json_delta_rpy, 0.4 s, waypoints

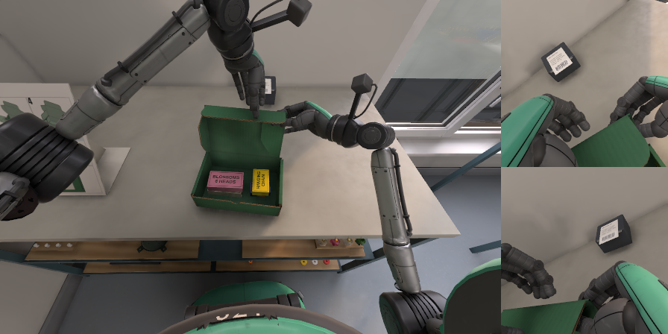R 510 -118 971, 19 92 -34, 96 -24 -12, 1, tips 15 39 123, 20 54 125, 4 54 124, -13 54 121, -28 53 109. L 512 -69 1013, -22 -12 -97, -95 26 19, 48, tips 15 -15 124, 21 -78 125, 4 -78 126, -12 -78 121, -28 -80 109. Base. Head -6 46. Camera 134 -9 1283, 60 -7 -80, -10 -99 1

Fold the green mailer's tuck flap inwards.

{"right": {"position": {"x": -0.6, "y": -0.1, "z": -1.5}, "rotation": {"roll": 0.1, "pitch": 1.0, "yaw": 0.0}, "grip": 0.00, "thumb": {"thumb_x": 2.0, "thumb_y": 23.0, "thumb_z": -10.0}, "index": {"index_x": -1.0, "index_y": -13.9, "index_z": -6.0}, "middle": {"middle_x": 1.0, "middle_y": -5.0, "middle_z": -2.0}, "ring": {"ring_x": 1.0, "ring_y": -2.0, "ring_z": -1.0}, "little": {"little_x": 0.7, "little_y": -1.2, "little_z": -0.5}}, "left": {"position": {"x": 2.4, "y": 8.6, "z": -11.7}, "rotation": {"roll": 1.0, "pitch": 5.0, "yaw": -0.8}, "grip": 0.32, "thumb": {"thumb_x": 1.0, "thumb_y": -15.9, "thumb_z": -1.4}, "index": {"index_x": 0.0, "index_y": 7.7, "index_z": 0.0}, "middle": {"middle_x": 1.0, "middle_y": 4.8, "middle_z": -0.7}, "ring": {"ring_x": 0.0, "ring_y": 1.0, "ring_z": 0.0}, "little": {"little_x": 0.0, "little_y": 2.0, "little_z": 0.0}}, "base": {"forward": 0.1, "left": -0.1, "turn_left": 0.0}, "head": {"pan": 0.2, "tilt": 0.0}}
